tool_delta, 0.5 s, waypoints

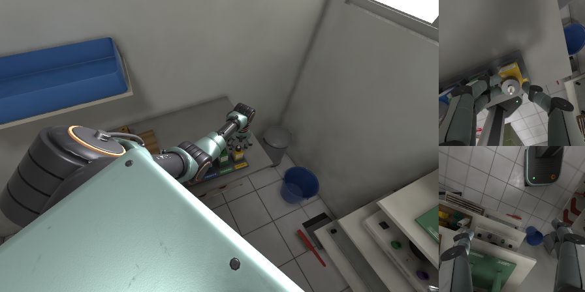R 515 508 -84, 0 100 0, -77 0 64, 126, tips 0 -75 146, 12 74 147, -12 74 147. L 95 759 520, 0 100 0, 100 0 -8, 33, tips 0 26 146, 12 -25 146, -12 -25 147. Base. Head 40 55. Camera 875, 0 82 57, 100 0 0

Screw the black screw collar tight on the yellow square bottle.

R500500500i500500500m500500500 L502499500500500404501t500500500i500501500m500500500 B500500500 E499500
